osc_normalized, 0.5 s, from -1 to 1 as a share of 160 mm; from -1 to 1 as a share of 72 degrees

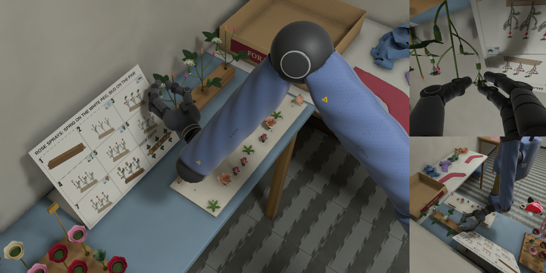R 519 -998 219, 14 -99 2, 98 14 11, 18, tips 0 -24 176, 15 22 178, -15 11 178. Base. Camera 730 -60 1183, -22 -58 -78, -94 35 0

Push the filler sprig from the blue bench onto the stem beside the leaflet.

[0.000, 0.074, -0.031, -0.020, 0.010, 0.001, 0.96, 0.000, 0.000, 0.000, 0.000, 0.000, 0.000, 0.000, 0.000, 0.000, 0.000, 0.000, 0.000]
